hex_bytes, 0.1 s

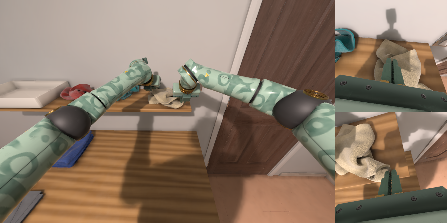R 76 304 527, -1 82 57, 100 0 1, 4. L -77 280 635, 15 64 76, 98 0 -19, 3. Base. Head 0 35. Camera 1517, 0 58 81, 100 0 0

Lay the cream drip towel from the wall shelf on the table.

8018007FB800800800FDA8077FE7FB800800800FDD800800800800800
